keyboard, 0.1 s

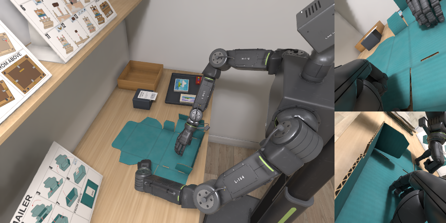R 105 949 715, -2 100 -1, -59 -2 -81, 75, tips 13 -5 104, 18 83 105, 3 83 105, -11 83 102, -23 82 89. L -84 954 585, -1 97 24, 5 24 -97, 13, tips 12 -11 91, 17 -35 53, 5 -37 63, -8 -34 56, -18 -33 50. Base. Camera 1763, 1 69 73, 100 -1 0

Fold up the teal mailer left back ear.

R> z5 L> d1 r5 w2 x2
